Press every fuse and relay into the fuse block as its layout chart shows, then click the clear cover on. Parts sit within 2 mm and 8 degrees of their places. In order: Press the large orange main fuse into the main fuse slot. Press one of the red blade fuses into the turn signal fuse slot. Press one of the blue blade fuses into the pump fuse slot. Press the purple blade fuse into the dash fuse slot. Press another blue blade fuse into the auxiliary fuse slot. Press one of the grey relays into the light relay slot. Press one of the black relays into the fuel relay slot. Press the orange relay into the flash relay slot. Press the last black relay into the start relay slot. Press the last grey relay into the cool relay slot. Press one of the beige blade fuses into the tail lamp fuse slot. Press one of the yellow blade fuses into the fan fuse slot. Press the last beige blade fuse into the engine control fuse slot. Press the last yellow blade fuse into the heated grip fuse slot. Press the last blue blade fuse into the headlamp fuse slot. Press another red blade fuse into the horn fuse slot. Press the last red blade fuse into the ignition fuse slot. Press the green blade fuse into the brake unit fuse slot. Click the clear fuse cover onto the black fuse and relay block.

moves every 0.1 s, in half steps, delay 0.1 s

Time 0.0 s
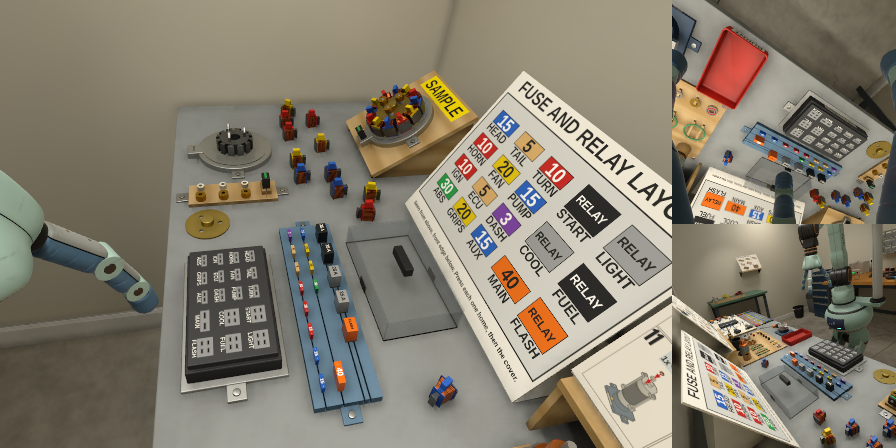C542 R454564285500600501469499595142t500418647i571541647m429541647e387474236

hold
B504502500
B513508500
B525517500
B537524500
B545529501
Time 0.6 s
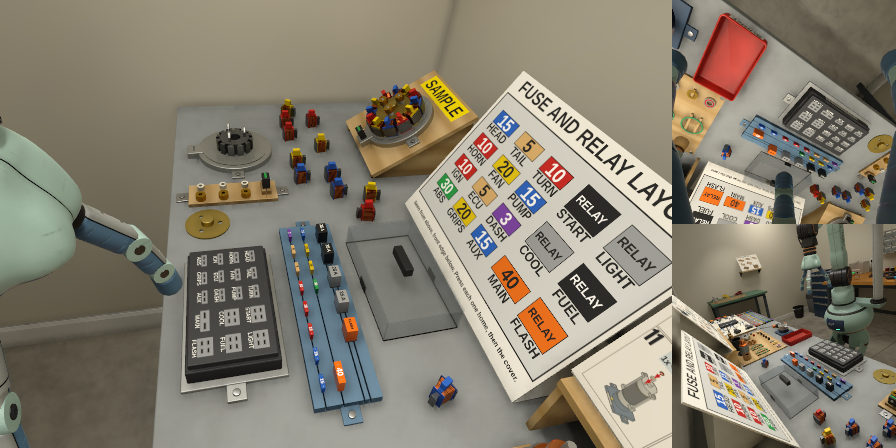C542 R459564291501600501469499595142t500418647i571541647m429541647e391474240

B548531501
B546530500
B541526500
B532521500
B521514501
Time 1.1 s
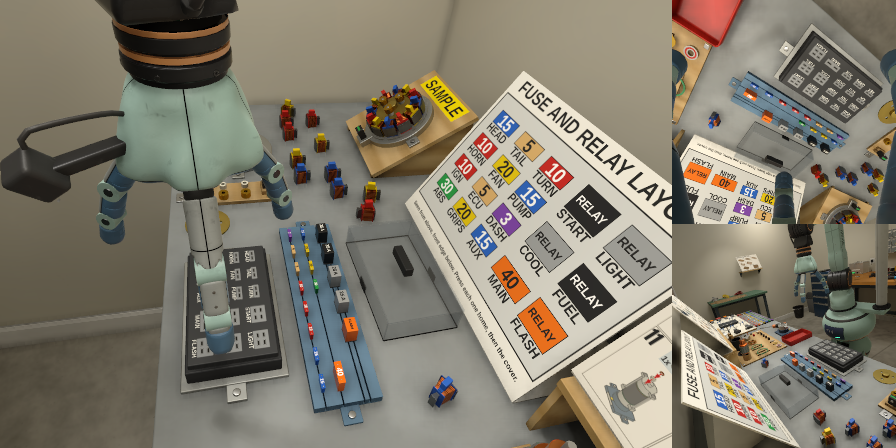C542 R478565314500600501469500595142t500418647i571541647m429541647e409473263

B508505500
hold
hold
hold
hold
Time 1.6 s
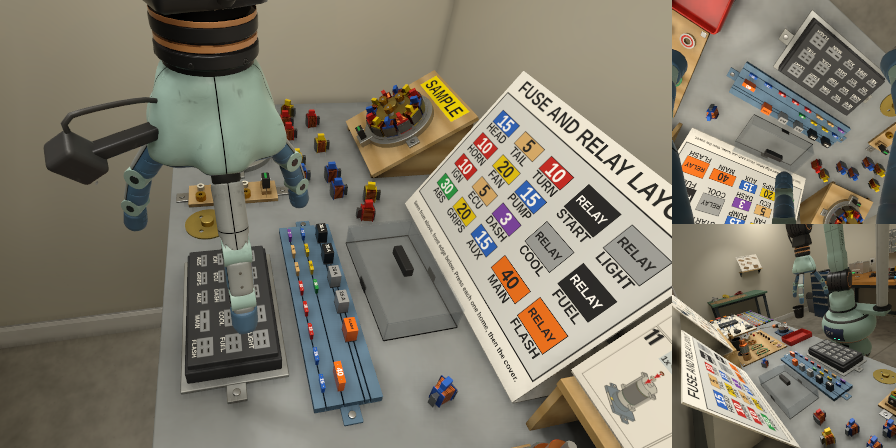C542 R480564316501600501469499595142t500418647i571541647m429541647e413474268

hold
hold
hold
hold
R506508501500514500500t500505500i495497500m505497500
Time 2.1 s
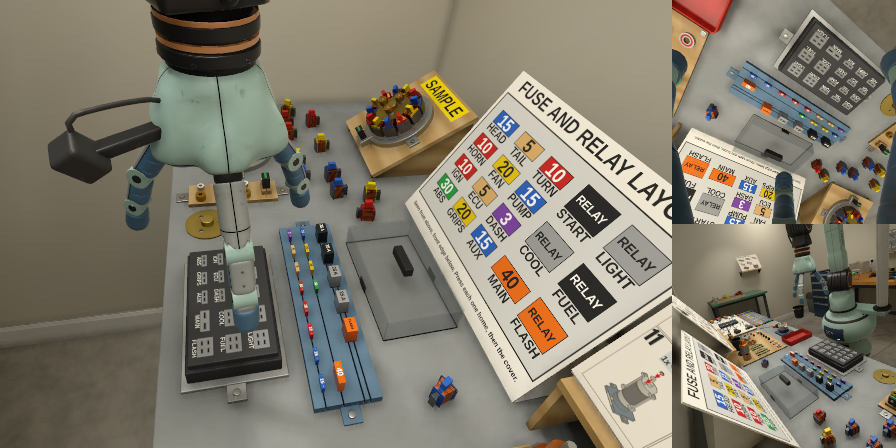C542 R480564317501600501469499595142t500418647i571541647m429541647e413474268

R513516502500528500500t500512500i490494500m510494500
R517524501499534503500i490494500m510494500
R523530502499534503500t500510499i491495499m509495499
R524534504498534501500t500506500i491495500m509495500
R521536504498534501500t500505500i490495500m510495500
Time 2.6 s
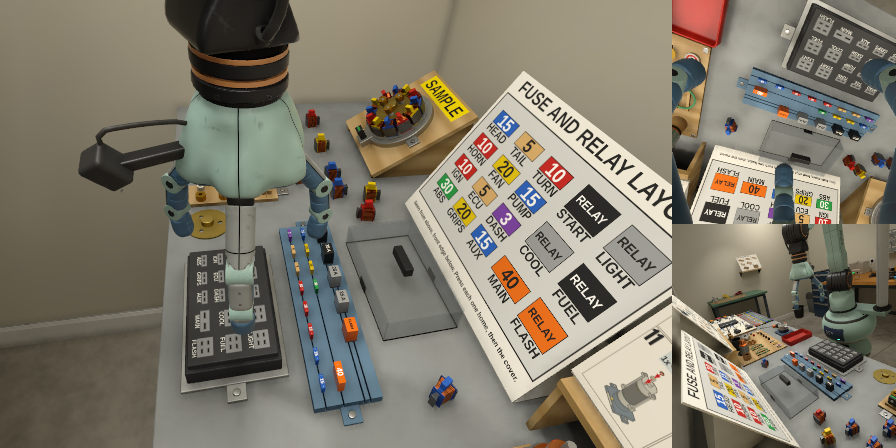C542 R485570317499600500494500600119t500432647i558534647m442534647e418474271

R521536504500534500500t500505500i490494500m510494500
R523534502500534500500t500507500i490494500m510494500
R523534502498534501500t500508500i490494500m510494500
R522534501498532501500t500508500i490494500m510494500
R523534502500532500500t500508500i490494500m510494500
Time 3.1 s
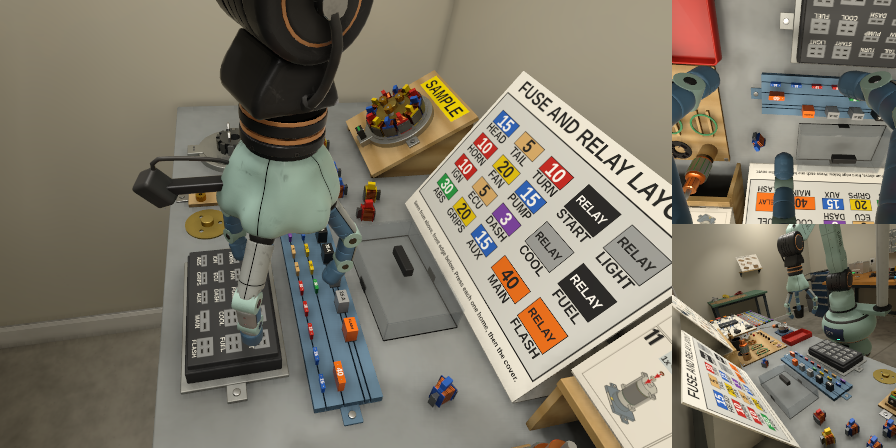C542 R491580318498600499527501596090t500442647i544525647m456525647e426477276

R521534504500534500500t500508500i490494500m510494500
R521534504498534501500t500509500i489494500m511494500
R521534504498532501500t500510500i489494500m511494500
R523536502498534501500t500512500i489494500m511494500
R523536502498534501500t500512500i489494500m511494500
